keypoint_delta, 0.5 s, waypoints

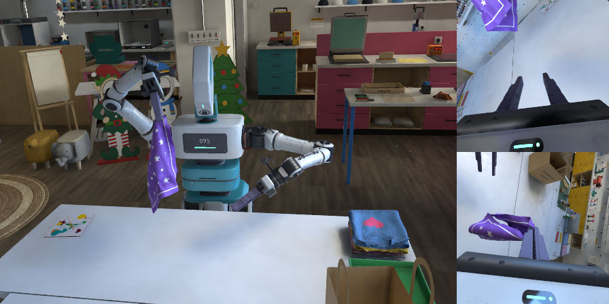R -265 417 1462, 21 66 -72, -11 -72 -68, 3. L -3 768 1432, -83 52 -19, 14 53 84, 51. Base. Camera 1725, -1 35 94, 100 4 0

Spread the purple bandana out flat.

R510483509503497497501489493 L500501500 B500500500
